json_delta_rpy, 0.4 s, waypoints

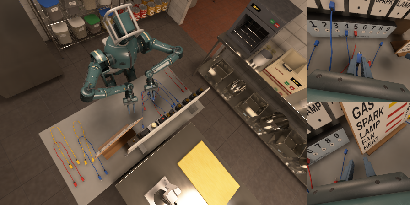R 473 -204 118, 68 -28 -68, -38 -92 0, 29. L 474 13 130, 71 -20 -68, -27 -96 0, 13. Base. Camera 775 -494 1267, -21 38 -90, 61 77 19

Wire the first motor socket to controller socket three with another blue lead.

{"right": {"position": {"x": 45.4, "y": 54.0, "z": -23.8}, "rotation": {"roll": 0.0, "pitch": -0.1, "yaw": -2.4}}, "left": {"position": {"x": -0.3, "y": 39.1, "z": -0.2}, "rotation": {"roll": 0.4, "pitch": 0.0, "yaw": -2.8}, "grip": 0.00}, "base": {"forward": 0.2, "left": 0.0, "turn_left": 0.0}}
